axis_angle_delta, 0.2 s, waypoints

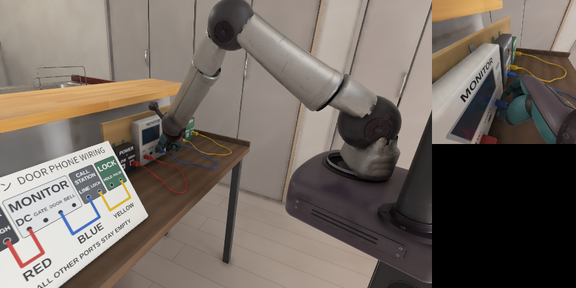R 708 56 750, 59 17 -79, 27 -96 0, 13, tips 15 27 124, 15 67 125, 7 44 71, -10 40 63, -21 39 58. Camera -34 601 1127, 60 -71 -36, -74 -67 7

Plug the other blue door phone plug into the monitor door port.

position: -1.5 -0.5 3.5; rotation: -0.80 -0.44 0.41 0.4; gripper: 1.3; thumb: -0.1 0.1 -0.1; index: 0.0 0.0 0.0; middle: 0.0 0.0 0.2; ring: 0.0 0.0 0.2; little: 0.0 0.0 0.0
